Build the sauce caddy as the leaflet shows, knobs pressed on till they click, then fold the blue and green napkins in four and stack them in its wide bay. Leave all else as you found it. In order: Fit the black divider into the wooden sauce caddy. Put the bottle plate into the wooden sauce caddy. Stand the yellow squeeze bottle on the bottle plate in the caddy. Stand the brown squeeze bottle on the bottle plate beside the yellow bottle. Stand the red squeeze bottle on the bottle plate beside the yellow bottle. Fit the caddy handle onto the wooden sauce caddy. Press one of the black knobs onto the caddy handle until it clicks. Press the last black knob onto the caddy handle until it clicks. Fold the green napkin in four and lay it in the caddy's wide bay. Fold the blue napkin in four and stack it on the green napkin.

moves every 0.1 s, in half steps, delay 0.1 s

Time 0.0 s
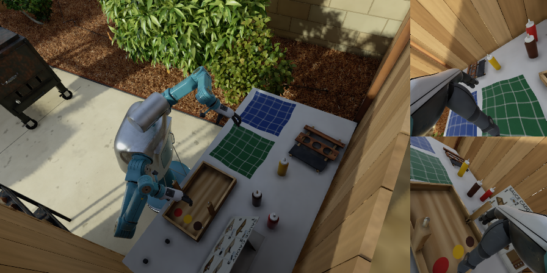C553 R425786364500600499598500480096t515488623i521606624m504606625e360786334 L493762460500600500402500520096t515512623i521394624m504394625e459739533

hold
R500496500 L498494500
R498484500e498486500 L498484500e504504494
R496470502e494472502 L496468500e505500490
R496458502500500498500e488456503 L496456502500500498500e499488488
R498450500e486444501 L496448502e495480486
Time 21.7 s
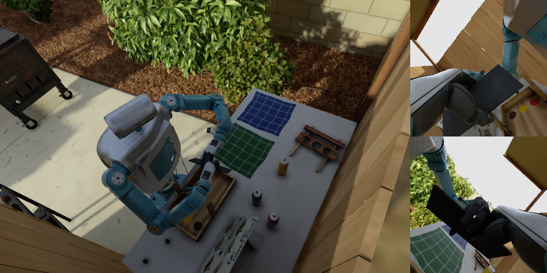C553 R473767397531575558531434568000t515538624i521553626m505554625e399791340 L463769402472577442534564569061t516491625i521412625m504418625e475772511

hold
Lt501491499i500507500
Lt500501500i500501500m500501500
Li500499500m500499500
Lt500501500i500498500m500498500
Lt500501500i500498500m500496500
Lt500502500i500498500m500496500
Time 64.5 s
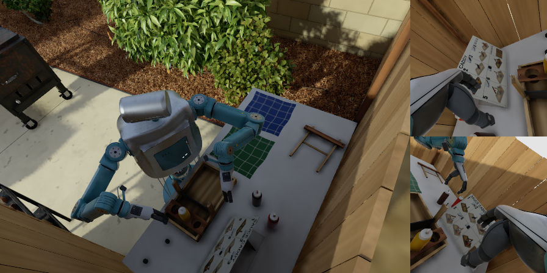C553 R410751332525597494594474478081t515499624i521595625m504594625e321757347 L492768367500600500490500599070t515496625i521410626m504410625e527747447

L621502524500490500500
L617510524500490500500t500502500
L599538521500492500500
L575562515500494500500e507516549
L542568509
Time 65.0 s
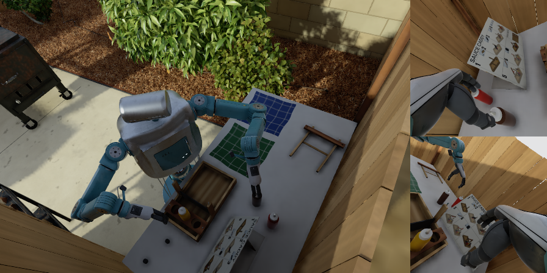C553 R410751332525597494594474478081t515499624i521595625m504594625e321757347 L520775372499600500482500598073t515498625i521409626m504409625e531750463

L518556503
L502534500
L500512500
hold
hold
hold
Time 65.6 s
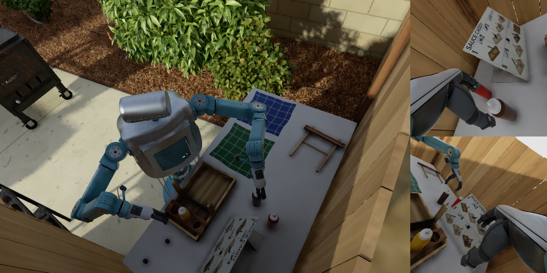C553 R410751332525597494594474478081t515499624i521595625m504594625e321757347 L522783373500600500482500598073t515498625i521409626m504409625e531752466

L500524500
L500550498
L500574498
L500582498
L498576500
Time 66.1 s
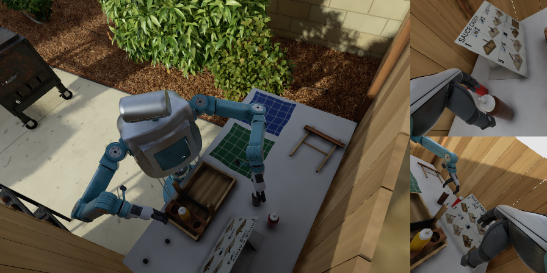C553 R410751332525597494594474478081t515499624i521595625m504594625e321757347 L522796372500600500482500598073t515498625i521409626m504409625e530758467

L500558500
L500532500
hold
hold
Lt500499500i500502500m501503500
Lt500494500i500507500m501508500
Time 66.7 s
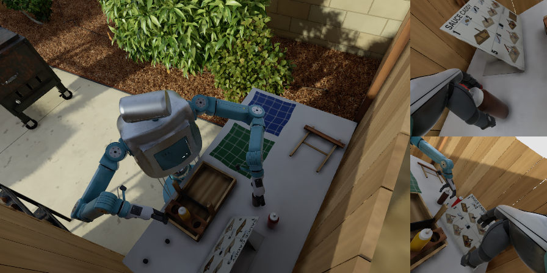C553 R410751332525597494594474478081t515499624i521595625m504594625e321757347 L522804372500600500482500598073t515498625i521409626m504409625e529761468

Lt500490500i500511500m500512500
Lt500490500i500511500m500512500
Lt500491500i500511500m500512500
Lt500491500i500511500m500505500
Lt500491500i500506500m500501500
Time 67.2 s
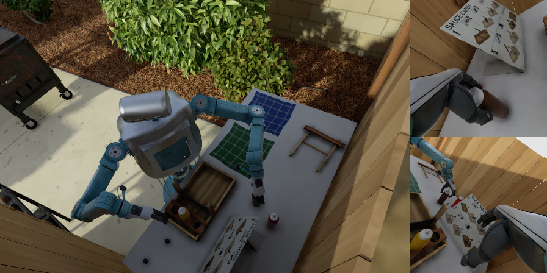C553 R410751332525597494594474478081t515499624i521595625m504594625e321757347 L522804372500600500482500598046t515486625i521424626m504425626e529761468

Lt501497499i500503499m500502499
Lt501486497i499510497m500507498
Lt502476494i499518495m500510497
L500496500t502472493i499518495m500510497
L500474500t502470493i499520495m500512497
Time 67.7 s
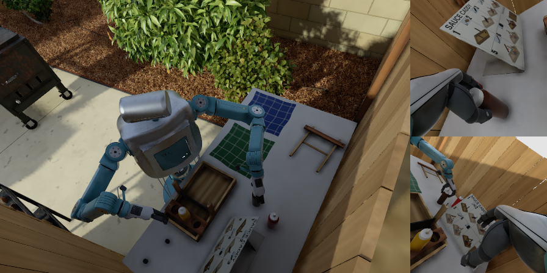C553 R410751332525597494594474478081t515499624i521595625m504594625e321757347 L522804372500600500482500598042t515484624i521426625m504427625e529761468

L500450500t502471493
L500438500
L500440500
L500462500
hold
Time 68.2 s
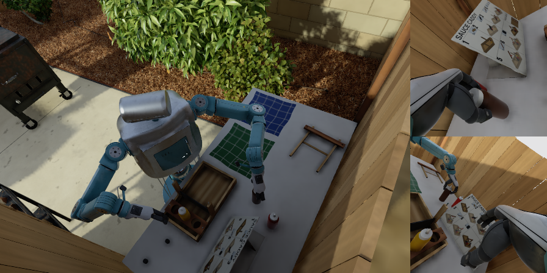C553 R410751332525597494594474478081t515499624i521595625m504594625e321757347 L522792372500600500482500598042t515484624i521427625m503428625e530757467

hold
hold
L500474500e504484498
L496448500e507474492
L484422501
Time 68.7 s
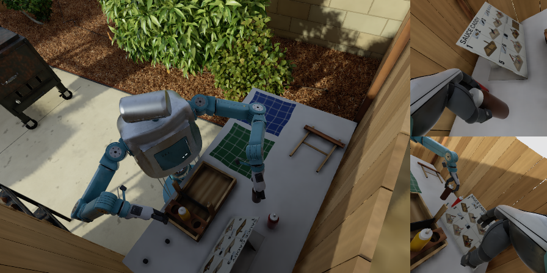C553 R410751332525597494594474478081t515499624i521595625m504594625e321757347 L522786372500600500482500598042t515484624i521427625m503428625e531754466

L464412502500502500500
L431422506500504500500
L401446508500506500500
L383472508502508500500
L379490508502508500500
